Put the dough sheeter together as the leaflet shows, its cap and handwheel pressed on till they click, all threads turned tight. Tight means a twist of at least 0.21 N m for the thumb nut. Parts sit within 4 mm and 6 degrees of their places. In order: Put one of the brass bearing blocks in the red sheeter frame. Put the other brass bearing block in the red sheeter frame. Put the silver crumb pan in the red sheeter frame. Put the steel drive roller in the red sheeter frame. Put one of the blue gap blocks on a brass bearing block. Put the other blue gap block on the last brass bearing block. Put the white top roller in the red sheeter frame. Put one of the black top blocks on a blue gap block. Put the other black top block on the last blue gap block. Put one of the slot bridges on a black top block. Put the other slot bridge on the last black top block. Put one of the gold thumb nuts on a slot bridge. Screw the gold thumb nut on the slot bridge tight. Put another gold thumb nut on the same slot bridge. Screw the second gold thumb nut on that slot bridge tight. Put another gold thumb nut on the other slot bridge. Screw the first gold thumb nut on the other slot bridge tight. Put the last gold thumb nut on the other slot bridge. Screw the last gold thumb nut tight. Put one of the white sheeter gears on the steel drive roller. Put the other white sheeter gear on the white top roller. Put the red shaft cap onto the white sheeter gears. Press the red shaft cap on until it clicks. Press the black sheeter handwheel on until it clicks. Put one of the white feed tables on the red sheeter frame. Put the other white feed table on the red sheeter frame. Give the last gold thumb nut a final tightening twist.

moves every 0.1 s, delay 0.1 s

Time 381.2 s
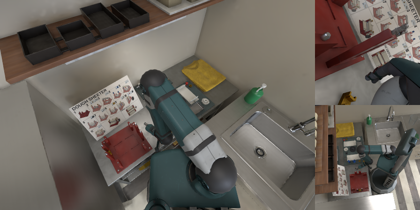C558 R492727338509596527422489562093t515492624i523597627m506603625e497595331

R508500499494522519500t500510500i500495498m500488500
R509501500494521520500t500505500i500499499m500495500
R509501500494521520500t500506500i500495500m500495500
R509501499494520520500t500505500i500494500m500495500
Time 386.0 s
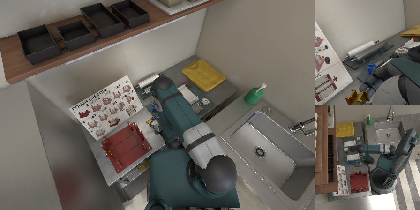C558 R488718352423556529536501593019t515530624i524564625m506564626e505611338

R478470539
R480471536500500500500
R488482522
R497494508500500500500
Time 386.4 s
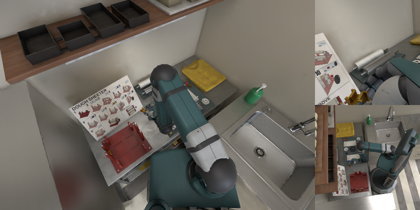C558 R479706368422556529535501594019t515530624i524564625m506564626e506593336

R500499501
hold
hold
B496500496
B490500488
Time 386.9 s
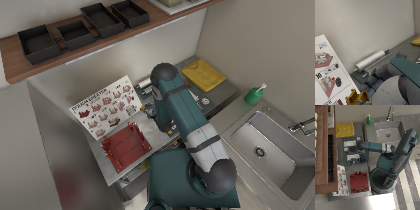C558 R478705369422556529535501594019t515530624i524564625m506564626e506591335

B483500479
R501499498 B475501471
B468501463
R501499499 B462501457
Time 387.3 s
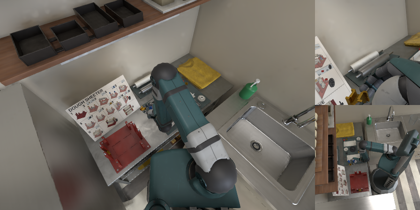C558 R478706368422556529535501594019t515530624i524564625m506564626e506591335

R501499499 B456502450
B450503442
R501499500 B445503437
B441504434
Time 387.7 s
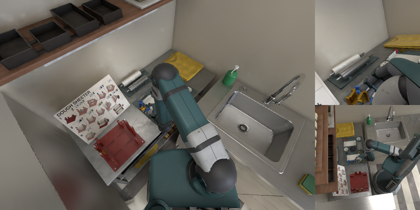C558 R479706368423556529536501593019t515530624i524564625m506564626e506591335

B438504429
R501500500t500508498i500495499m500495498 B434505425
R501500499500500500500 B432505423
B430505420
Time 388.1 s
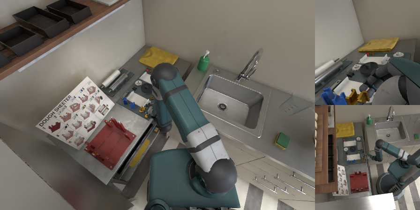C558 R479705369423556529536501593019t515530624i524564625m506564625e506591335

B429505420
B428506418
B428506418
B430506422
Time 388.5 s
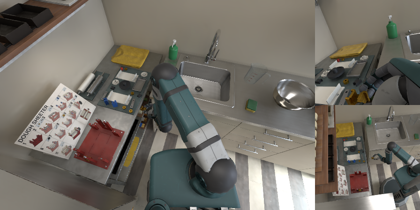C558 R479706369423556529536501593019t515530624i524564625m507564625e506591335

B432505425
B435505427
B438505429
B442504434
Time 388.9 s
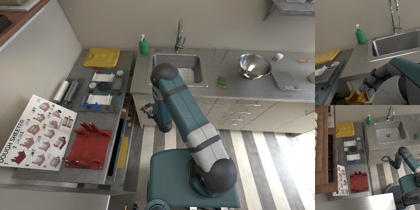C558 R479705369423556529536501593019t515530624i524563625m507564625e506591335

B447504442
R499500501 B452503446
B458503453
B464502460
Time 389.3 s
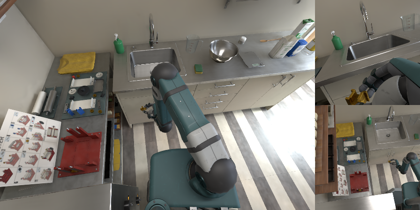C558 R479705369423556529536501593019t515530624i524563625m507564625e506591336

B470502468
R499500500 B477502476
B484501485
R499500500 B492501494
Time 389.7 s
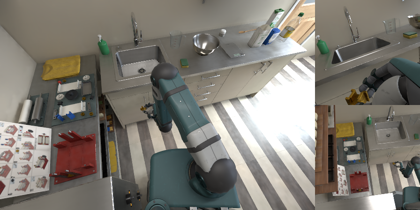C558 R479705369423556529536501593019t515530624i524563625m507564625e506591336

hold
hold
hold
hold
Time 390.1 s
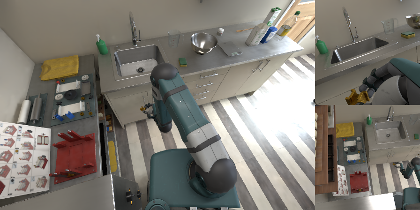C558 R478705368423556529535501594019t515530624i524563625m507564625e506591335

hold
R500500500
hold
hold
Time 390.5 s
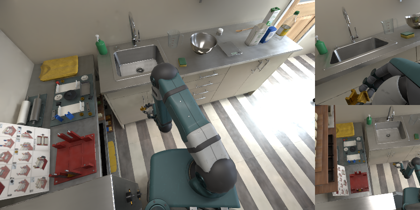C558 R478705369423556529535501594019t515530624i524563625m507564625e506591335

hold
R479497500500496500500 B500500500
R457494500500491500500
R447492499500490500500
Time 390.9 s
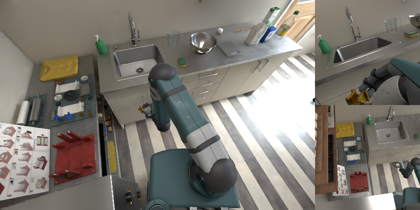C558 R472705368421556525531501595019t515530624i524563625m507564625e504590334

R447492499500490500500
R448492497500490500500
R449492496500491500500
R449492493500491500500
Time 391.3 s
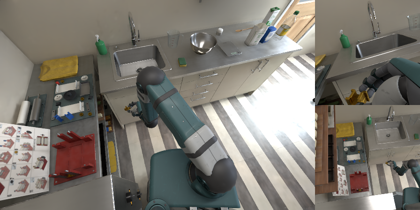C558 R449702367419556514517501599019t515530624i524563625m507564625e495587327

R448493491500491500500
R449493489500491500500
R450493487500491500500
R450493484500491500500t502508498
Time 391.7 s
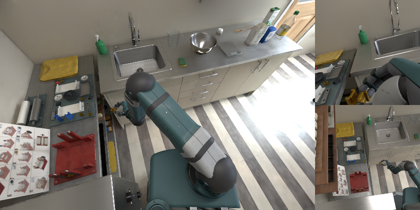C558 R427699363418557503504501600019t515530624i524563625m507564625e487586319

R451493482500491500500
R452493481500492500500
R452493480500492500500
R453493478500492500500
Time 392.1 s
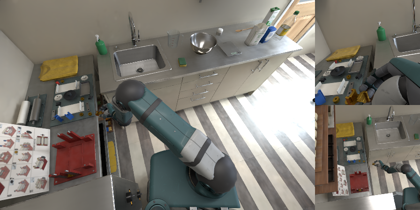C558 R406696355418557492491501600019t516530624i524563625m507564625e480587312

R454493475500492500500
R455493473500492500500
R457494473500492500500
R457494471500492500500
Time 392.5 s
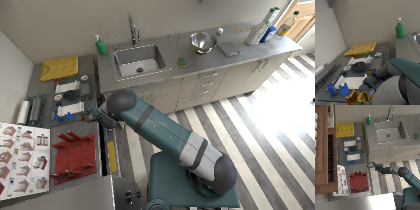C558 R385693344420557483479501598019t516530624i524563625m507564625e474589304

R458493470500493500500
R458494470500493500500
R460496472500493500500
R469508478500495501500
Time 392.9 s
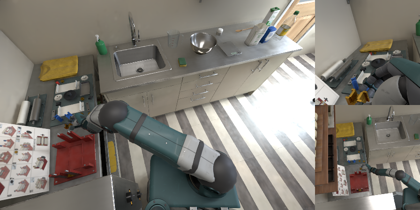C558 R367691331423558474469501595019t516530624i524563625m507564625e468593297

R480520485500497501500t499508498i499496498m500497499
R491517493
R498505498
R501499500
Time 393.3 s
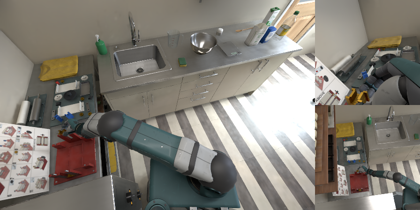C558 R359697326424557471465501594019t515530624i524563625m507564625e465602293

hold
R500501500500500499500
R500505500501499497500
R500509500501499495500
